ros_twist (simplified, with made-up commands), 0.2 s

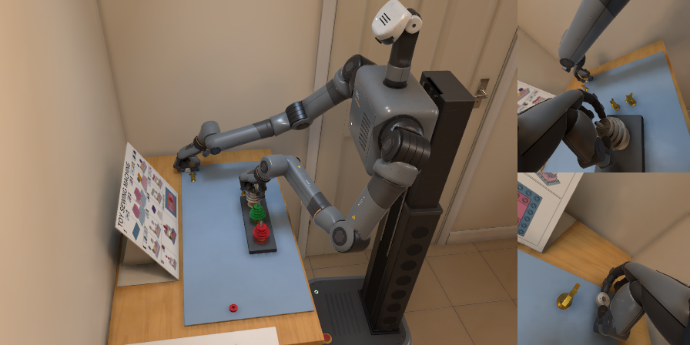R 701 -350 8, 0 -1 -100, 98 -19 0, 10, tips 17 27 107, 25 64 109, 6 44 72, -13 40 64. L 445 -109 83, 0 0 -100, -66 75 0, 18, tips 17 -22 108, 26 -69 109, 6 -44 65, -13 -42 58. Base. Camera 542 1135 1181, -7 -78 -63, -100 8 2

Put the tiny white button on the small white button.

right_twist: {linear: {x: -0.006, y: 0.007, z: 0.069}, angular: {x: 0.00, y: 0.00, z: 0.00}}
right_gripper: {position: 0.000}
right_thumb: {thumb_x: 0.000, thumb_y: 0.000, thumb_z: 0.000}
right_index: {index_x: 0.000, index_y: 0.000, index_z: 0.000}
right_middle: {middle_x: 0.000, middle_y: 0.000, middle_z: -0.005}
right_ring: {ring_x: 0.000, ring_y: 0.000, ring_z: -0.005}
left_twist: {linear: {x: 0.000, y: -0.001, z: 0.034}, angular: {x: 0.00, y: 0.00, z: 0.00}}
left_gripper: {position: 0.022}
left_thumb: {thumb_x: -0.001, thumb_y: 0.011, thumb_z: 0.001}
left_index: {index_x: 0.000, index_y: -0.010, index_z: 0.001}
left_middle: {middle_x: 0.000, middle_y: 0.000, middle_z: 0.000}
left_ring: {ring_x: 0.000, ring_y: 0.000, ring_z: 0.000}
cmd_vel: {linear: {x: 0.000, y: 0.000}, angular: {z: 0.00}}
